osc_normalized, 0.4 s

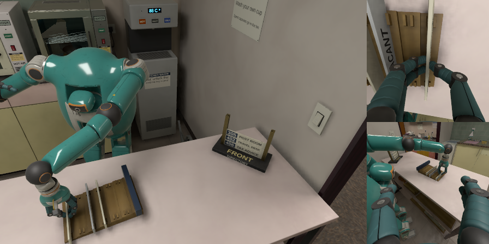R 276 -283 323, 41 86 -31, 91 -42 3, 126, tips 0 -75 146, 12 74 147, -12 74 147. L 595 64 39, -4 7 -100, 44 -89 -8, 0, tips 0 9 145, 12 -8 147, -12 -9 146. Base. Camera 1062 475 842, -80 0 -61, -3 100 4

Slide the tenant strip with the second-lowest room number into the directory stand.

[0.000, 0.000, 0.000, 0.000, 0.000, 0.000, -1.00, 0.000, 0.000, 0.000, 0.000, 0.000, 0.000, 0.000, 0.000, 0.000, -0.004, 0.052, 0.216, -0.005, -0.005, -0.001, 1.00, 0.000, 0.000, 0.000, 0.000, 0.000, 0.000, 0.000, 0.006, 0.001, 0.000, 0.000, 0.000]
